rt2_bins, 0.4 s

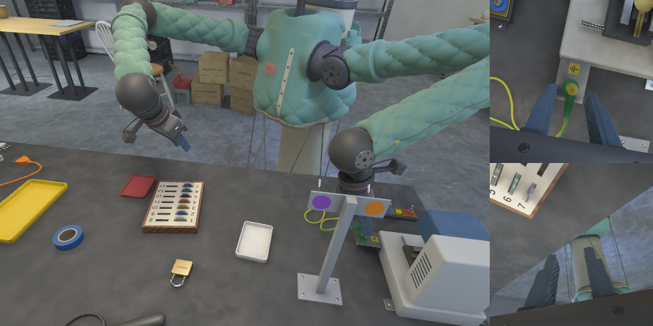R 724 163 138, -49 -7 -87, 15 -99 0, 31. L 540 640 80, -24 29 -93, 77 64 0, 34. Camera 1054 768 560, -56 -59 -58, -74 67 4

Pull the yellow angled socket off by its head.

0 128 128 128 128 128 128 184 124 134 111 128 128 128 176
